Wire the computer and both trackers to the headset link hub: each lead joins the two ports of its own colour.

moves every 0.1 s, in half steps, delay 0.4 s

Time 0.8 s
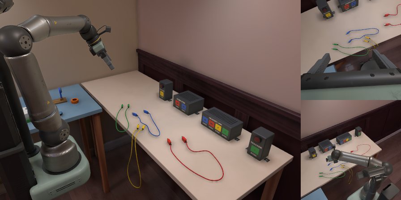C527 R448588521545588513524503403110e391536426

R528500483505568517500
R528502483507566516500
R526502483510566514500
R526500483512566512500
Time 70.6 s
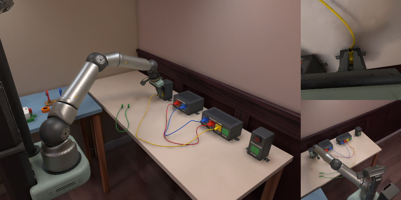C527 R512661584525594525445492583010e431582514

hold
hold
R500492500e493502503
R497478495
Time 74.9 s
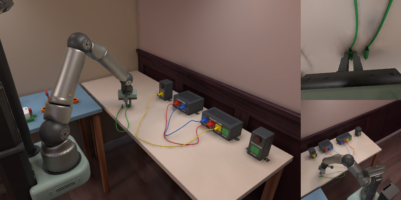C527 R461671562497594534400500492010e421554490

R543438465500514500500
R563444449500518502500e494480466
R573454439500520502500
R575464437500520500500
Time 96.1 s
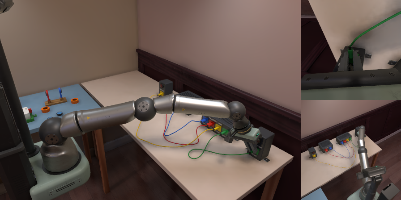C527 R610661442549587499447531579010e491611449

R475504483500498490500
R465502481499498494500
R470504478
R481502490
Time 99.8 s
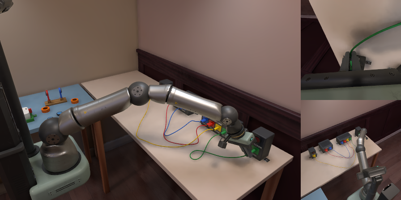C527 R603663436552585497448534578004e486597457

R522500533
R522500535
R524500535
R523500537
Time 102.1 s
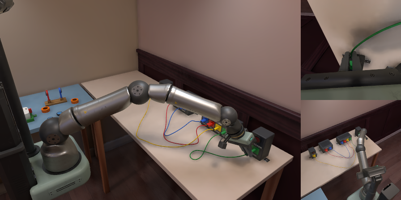C527 R604663437554584499448534578020e485596456

R487464502e488476510
R490450498e486476508
R487442491500500500540e484468501
R477432483500500500540e476454499
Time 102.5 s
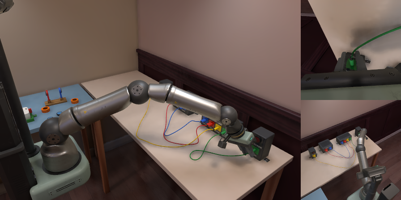C527 R603662437553585499448534578022e485595456

R466430477500500500540e470446498
R460434474500500500518e466442498
R458442474e466446498
R462452476e470456496
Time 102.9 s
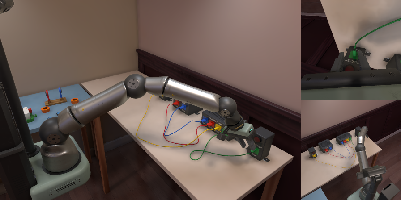C527 R600650436554584499448534578049e482589458

R471466480e478470496
R480478486e486480497
R489490494
R496498497
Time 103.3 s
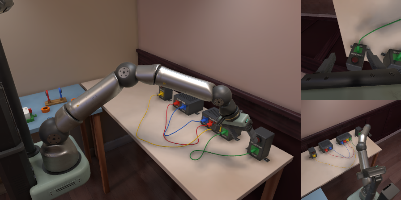C527 R591636430554584499448534578080e475577457

hold
R500500500
hold
hold
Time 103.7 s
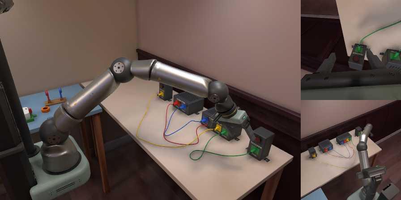C527 R588632428554584499448534578080e471571457

hold
hold
hold
hold
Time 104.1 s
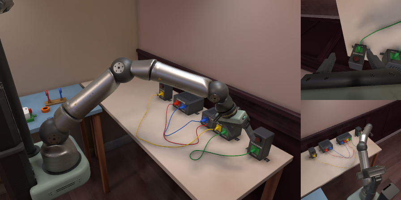C527 R588632427554584499448534578080e471571457

hold
hold
hold
hold
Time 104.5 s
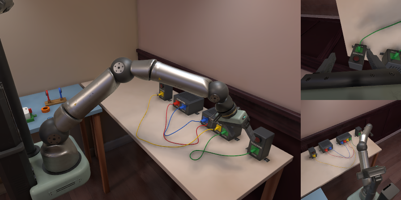C527 R588632427554584499448534578080e471571457

done
